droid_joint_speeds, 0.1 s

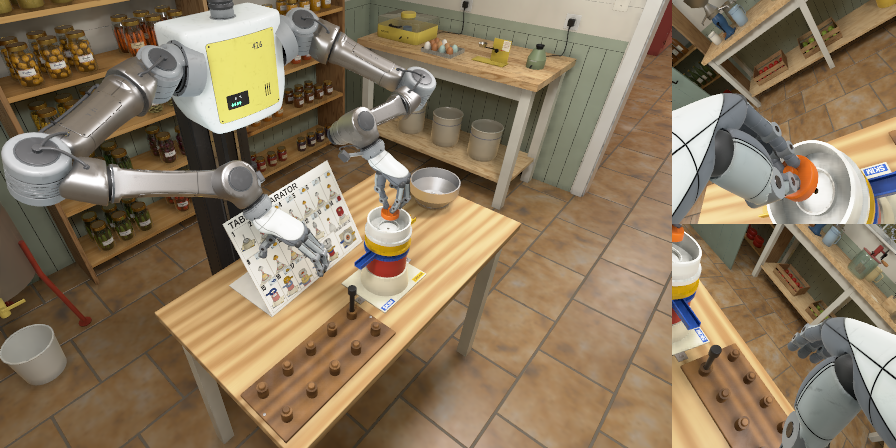R joints 53 76 -77 133 34 -50 64, 547 -233 282, 0 0 -100, 91 42 0, 104, tips 8 -21 127, 25 124 128, 7 125 128, -11 126 124. L joints 57 40 -75 125 28 -101 105, 575 88 275, 1 0 -100, -96 -26 -1, 4, tips 17 -40 134, 26 -60 136, 6 -60 135, -11 -46 60. Torso joints 873. Base. Camera 1123 -688 971, -54 56 -63, 72 69 -1

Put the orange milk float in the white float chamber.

[0.00, 0.00, 0.00, 0.00, 0.00, 0.00, 0.00, 0.00, 0.000, 0.000, 0.000, 0.000, 0.000, 0.000, 0.000, 0.000, 0.000, 0.000, 0.000, 0.000, -0.09, -0.06, -0.14, -0.13, -0.21, 0.06, 0.00, 1.00, 0.000, 0.000, 0.000, 0.000, 0.000, 0.000, 0.000, 0.000, 0.000, 0.000, 0.000, 0.000, 0.000, 0.000, 0.000, 0.00]
